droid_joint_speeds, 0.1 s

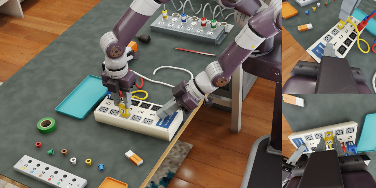R joints 49 38 13 82 -2 48 -43, 358 -545 103, -2 -1 -100, -10 -100 1, 29. L joints -67 55 20 66 14 -18 -10, 338 -422 63, 39 -73 -56, -88 -47 0, 0. Torso joints 580. Camera 1371 26 1077, -69 -34 -63, -36 93 -11

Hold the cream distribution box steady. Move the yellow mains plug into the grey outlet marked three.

[0.00, 0.06, 0.05, 0.00, 0.00, -0.10, 0.01, 1.00, 0.00, 0.01, -0.01, -0.01, 0.01, 0.01, -0.01, 1.00, 0.000]
